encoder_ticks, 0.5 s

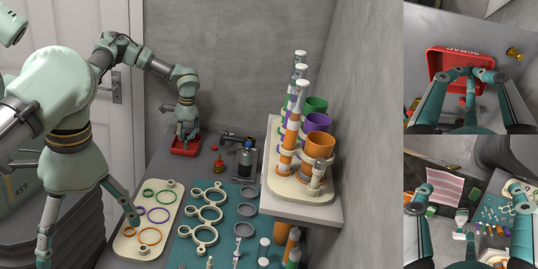R joints 122 38 -78 110 -106 139 119, 361 -162 396, 0 0 -100, 0 100 0, 142, tips 0 -82 147, 71 41 147, -71 41 147. L joints 79 110 -100 98 -112 81 105, 191 659 34, 0 0 -100, -78 62 0, 9, tips 0 12 147, 10 -6 147, -11 -6 147. Torso joints 407. Base. Camera 669 -507 841, -28 80 -53, 93 37 7
3440,2477,1159,3304,840,3627,3399,142,0,-82,147,71,41,147,-71,41,147,2942,3303,906,3162,774,2969,3248,9,0,12,147,10,-6,147,-11,-6,147,407,0,0,2048

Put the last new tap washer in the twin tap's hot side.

3440,2476,1159,3304,840,3627,3399,142,0,-82,147,71,41,147,-71,41,147,2942,3302,903,3160,776,2965,3248,24,0,20,147,18,-10,147,-18,-10,147,407,0,0,2048
